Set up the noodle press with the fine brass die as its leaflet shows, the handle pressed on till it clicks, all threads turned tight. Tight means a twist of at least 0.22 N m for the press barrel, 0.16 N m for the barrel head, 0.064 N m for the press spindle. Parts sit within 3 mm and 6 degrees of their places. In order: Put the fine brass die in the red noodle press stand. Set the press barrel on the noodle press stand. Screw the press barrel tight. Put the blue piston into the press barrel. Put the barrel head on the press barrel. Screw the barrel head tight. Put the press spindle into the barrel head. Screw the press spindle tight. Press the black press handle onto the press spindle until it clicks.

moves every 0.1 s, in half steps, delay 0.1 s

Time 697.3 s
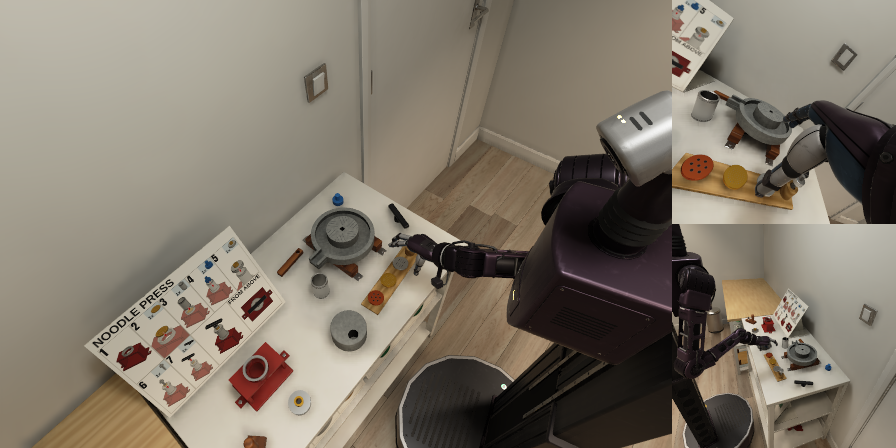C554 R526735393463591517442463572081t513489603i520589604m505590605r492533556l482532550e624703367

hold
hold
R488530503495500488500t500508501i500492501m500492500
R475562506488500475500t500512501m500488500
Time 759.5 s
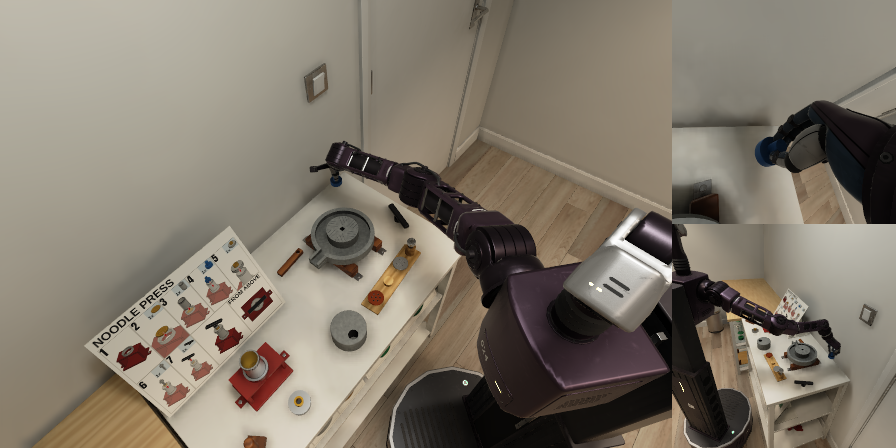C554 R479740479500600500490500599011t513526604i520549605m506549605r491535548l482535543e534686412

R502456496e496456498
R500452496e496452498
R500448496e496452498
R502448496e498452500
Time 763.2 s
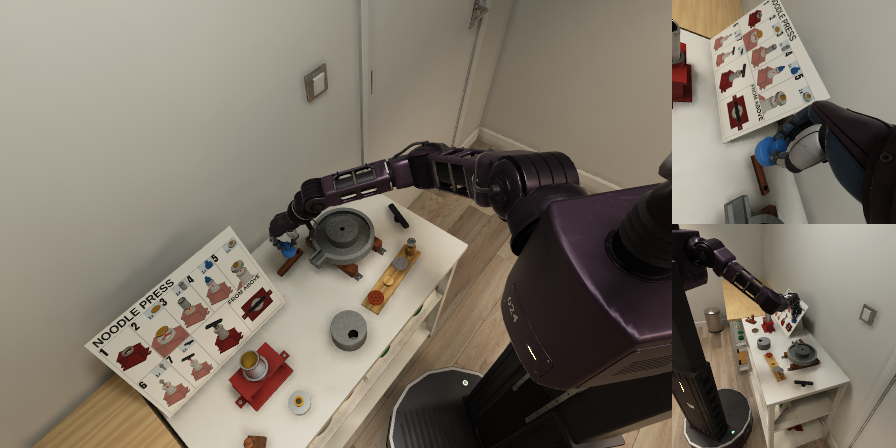C554 R448720394500600500400500491011t512526604i520549605m506549605r492536547l482536543e535659403

R502512356498432500500
R504508378498442500500
R502504408498454500500
R502502448500474500500
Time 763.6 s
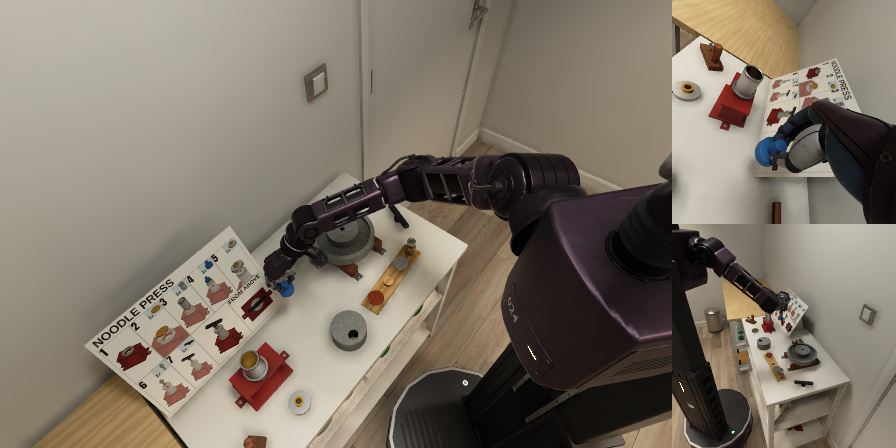C554 R448723367500600500414500449011t512526604i520549605m506549605r492536547l482536543e529662397

hold
hold
hold
R500498498
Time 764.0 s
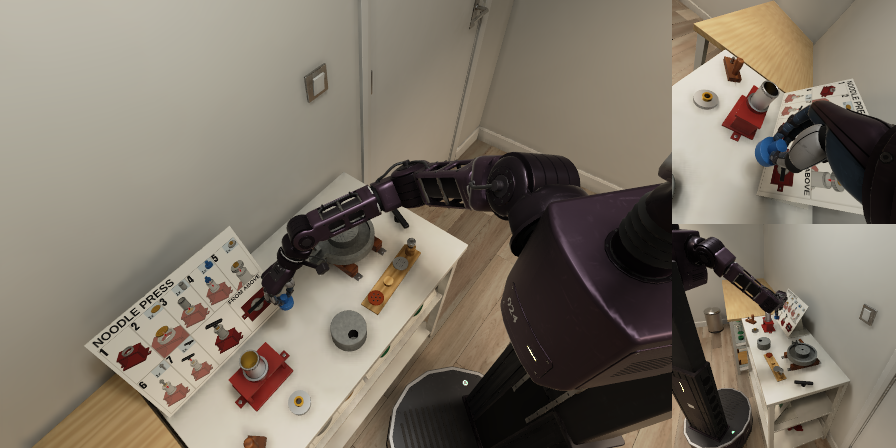C554 R448723361500600500420501440011t512526604i520549605m506549605r492536547l482536543e527663395

hold
hold
R500500498
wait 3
B503503503
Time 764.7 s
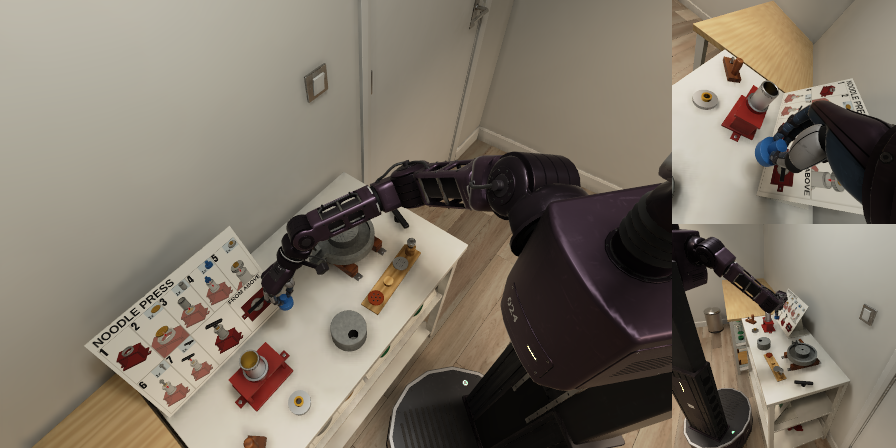C554 R448723361500600500420500440011t512526604i520549605m506549605r492536547l482536543e527663395

B513510513
B526520526
B535527536
B536529537
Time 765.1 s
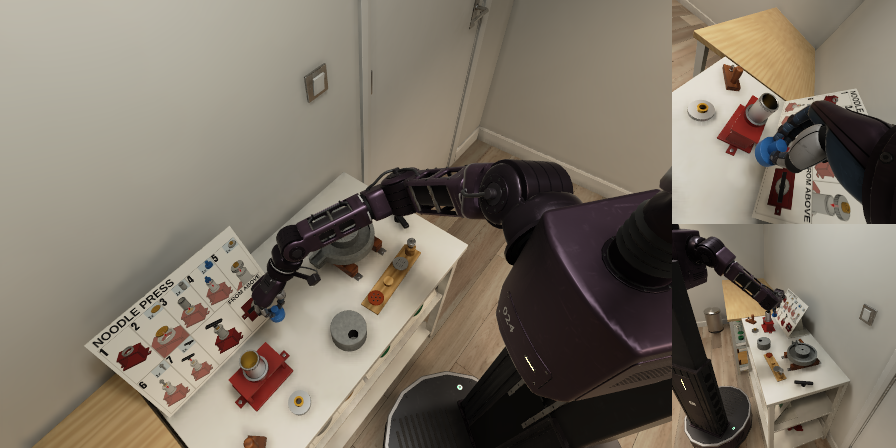C554 R438723345500600500424500435011t512526604i520549605m506549605r492536547l482536543e514664383

B531524531
B519515519
R513494511498500502500
hold
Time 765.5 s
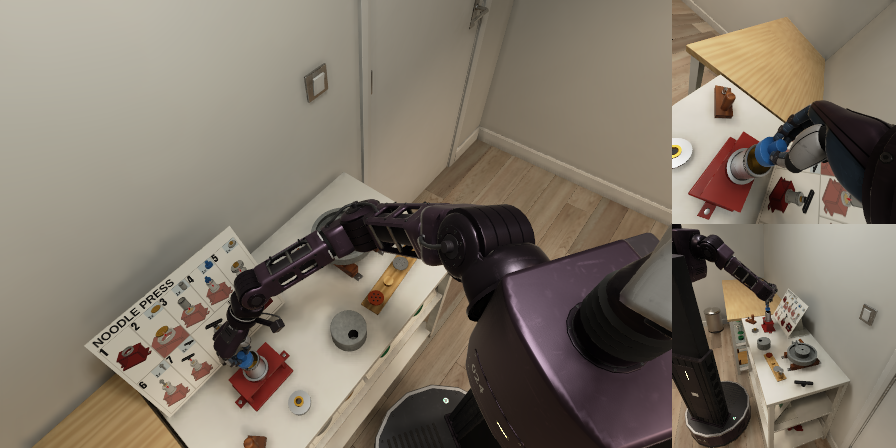C554 R427724325501600501428501431011t512526604i520549605m506549605r492536547l482536543e502663371

R507496507
hold
hold
hold
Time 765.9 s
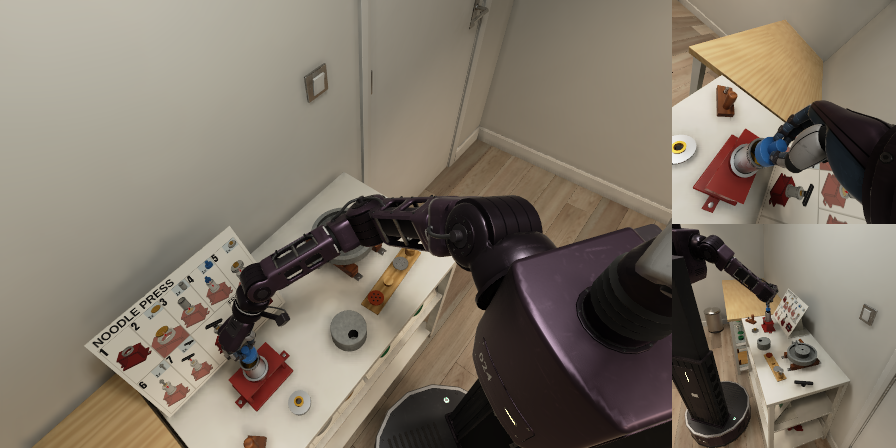C554 R429723328500600500428500431011t512526604i520549605m506549605r492536547l482536543e502663371

hold
hold
hold
hold
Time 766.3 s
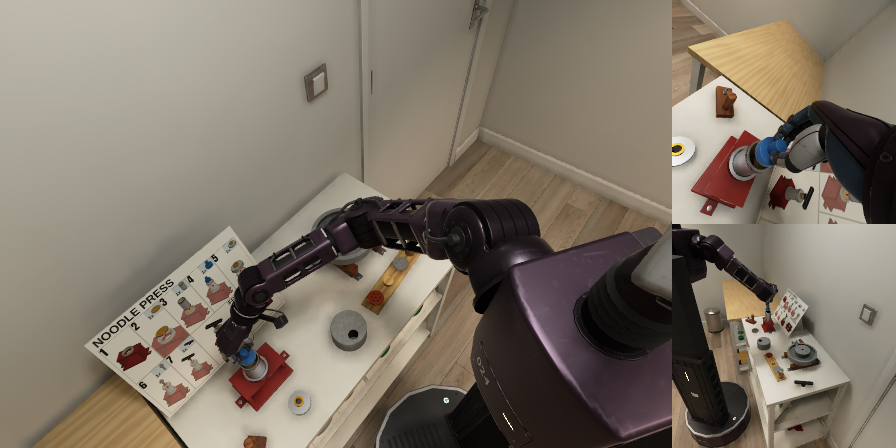C554 R428723327500600500428500431011t512526604i520549605m506549605r492536547l482536543e502663371

hold
R500506498
R500514498
R500518498
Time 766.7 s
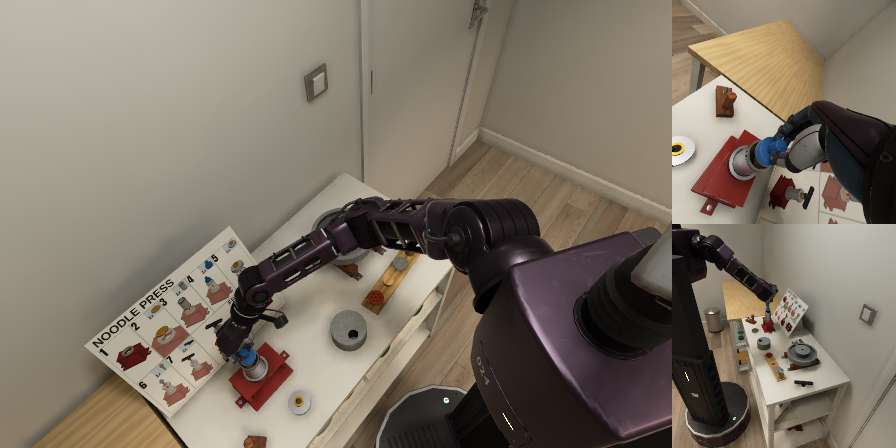C554 R428725327500600500428500431011t512526604i520549605m506549605r492536547l482536543e502664370

R502514498
R502512498
R502514498
R502520498
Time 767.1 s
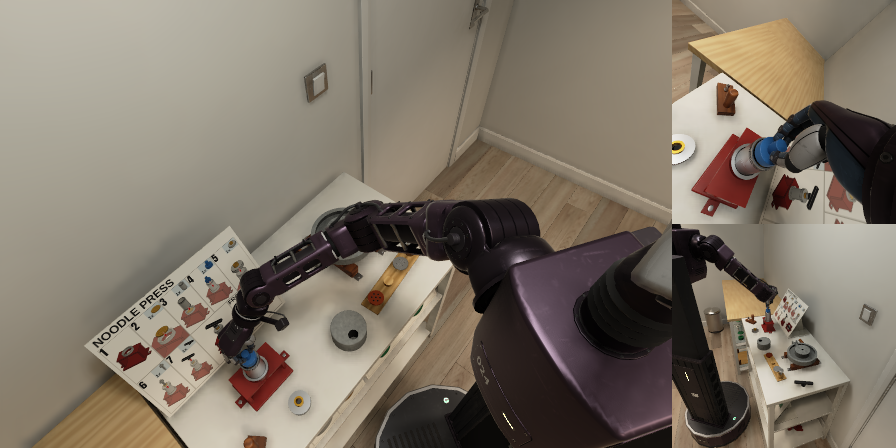C554 R428727328500600500428500431011t512526604i520549605m506549605r492536547l482536543e502665369

R502526498
R502530498
R502526498
R502516498
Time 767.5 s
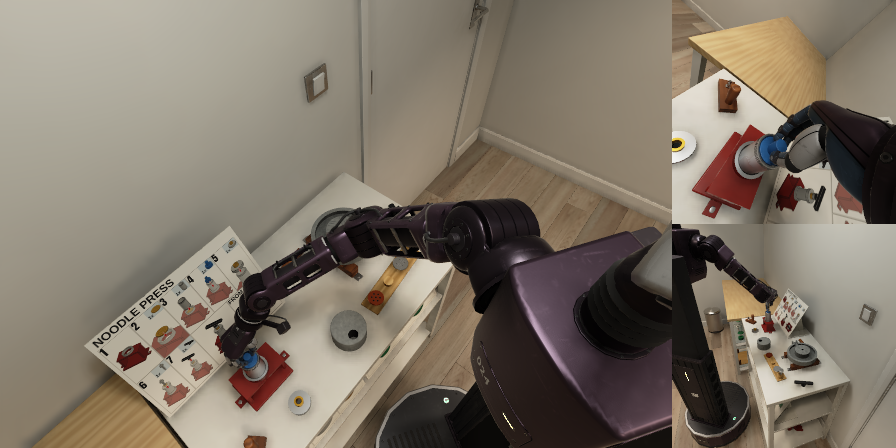C554 R428732327500600500428500431011t512526604i520549605m506549605r492536547l482536543e502666367

R502506498
hold
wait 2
Rt501507498i500496499m500496499
Rt500501500i500499500m500499500
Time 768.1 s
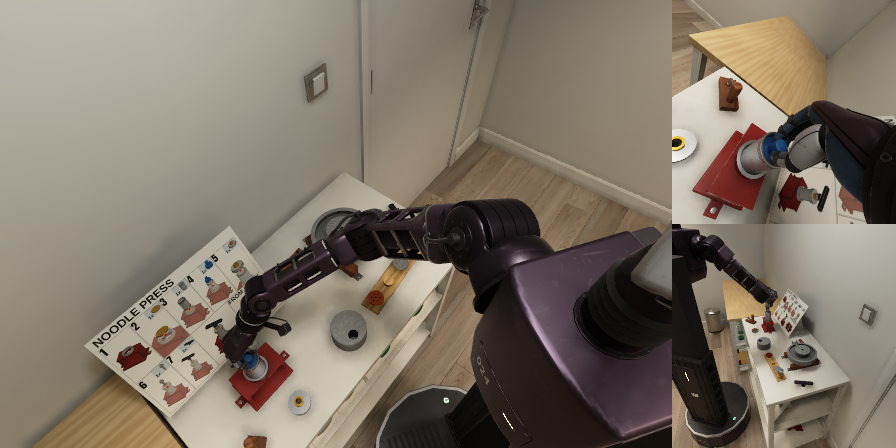C554 R428734327500600500428500431011t512526604i520549605m506549605r492536547l482536543e502667366

R500496498t500498500i500502500m500502500
Rt500496500i500504500m500504500
Ri500504500
Ri500504500m500504500
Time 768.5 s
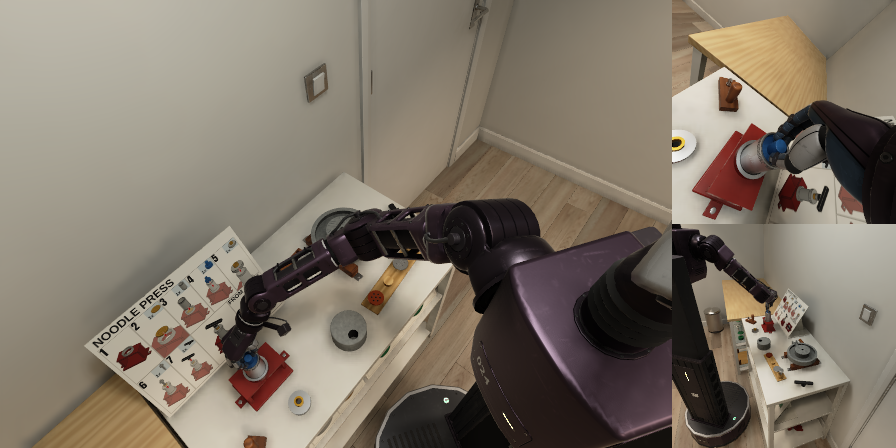C554 R428734327500600500428500431016t512523604i520551605m506551606r492536547l482536543e502667366

Rt500501500m500504500r500500501l500499501
R502500500i500502500r500498505l500499503
Rr500499504l500499504
Rr500499506l500499503
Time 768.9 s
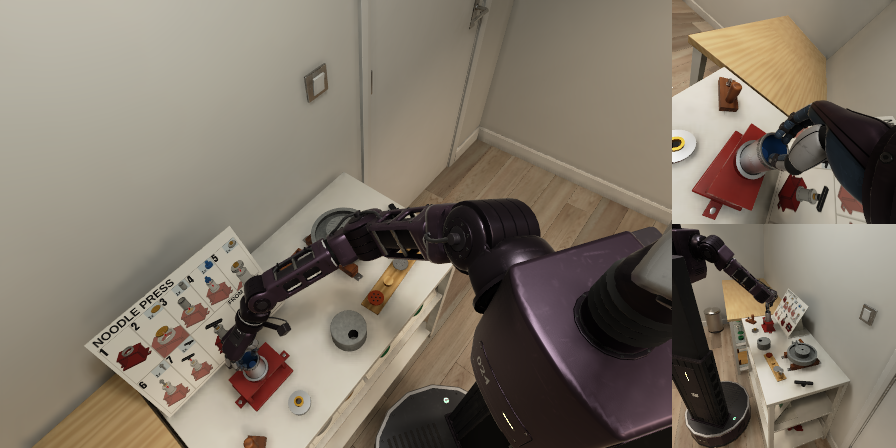C554 R428733327500600500428500431021t512522604i520555605m506556606r492535549l481535544e502667366

Rr500499504
Rm499500499l500500501
Rl501500501
R504498496500500502500t500495500i500505500m500504500l501500501
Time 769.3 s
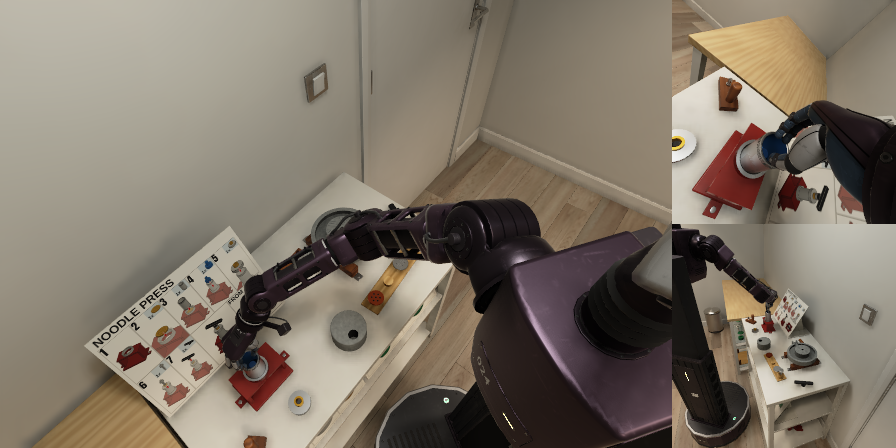C554 R428734328500600500428500431021t512523604i520556606m505556605r492534554l481534547e502667366

R517486487499500510500r500500501l500500501
R538480477500500520500t500494500i500507500m500505500l500500501
R574498456497504532500t501483500i500517500m500515500l500500501
R599528438495508536500t500478500i500522500m500522500
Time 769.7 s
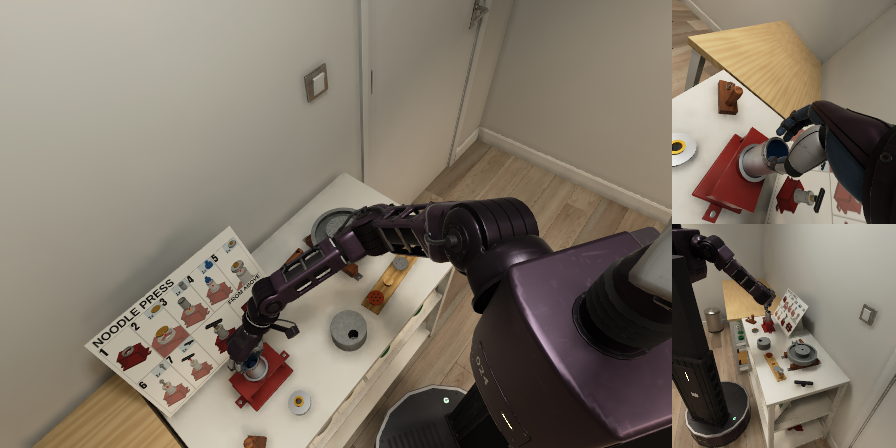C554 R432731325492600500428494431032t512517604i520562605m505562605r492534555l482534548e506667369

R604566434490520525500t500482500l500500501
R587592445489534509500
R562614459491554487500
R541618469495568469500l501499501
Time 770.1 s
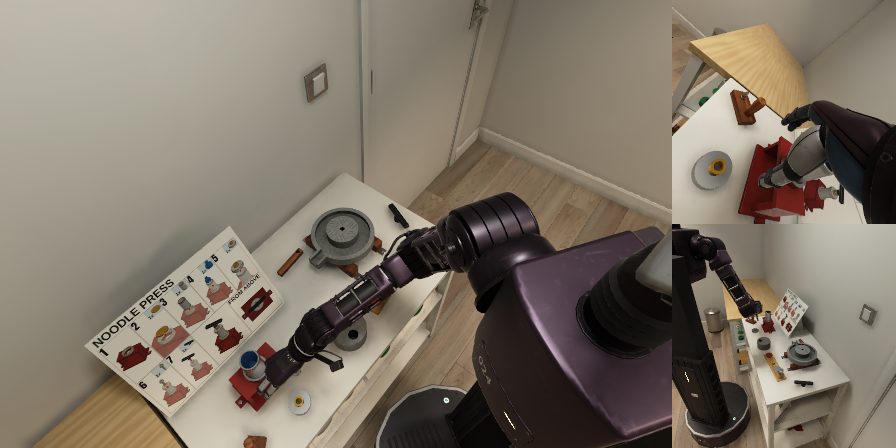C554 R449744314478598497420480444073t512496604i520582606m505582605r492534555l482534549e528680362

R524598480497566464500
R513570485501554468500
R505536492502532480500e491508439
hold
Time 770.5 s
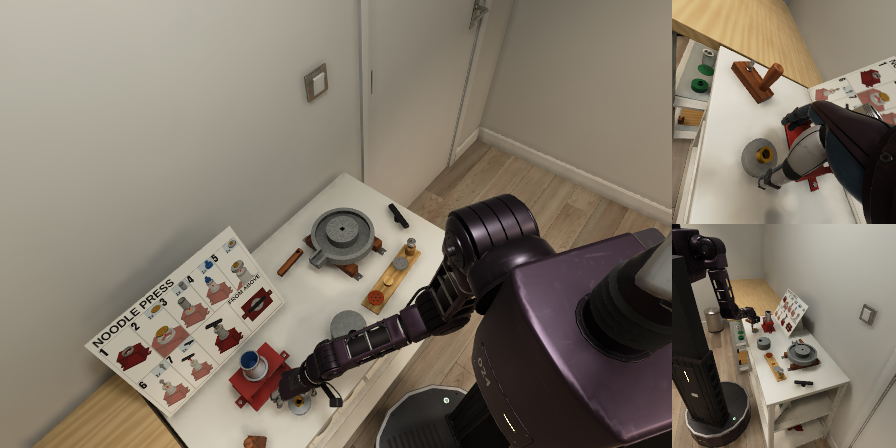C554 R454761311498600499402498480074t512496604i520583605m505582605r492534555l482533550e536689335

R500502500
hold
hold
R498514500
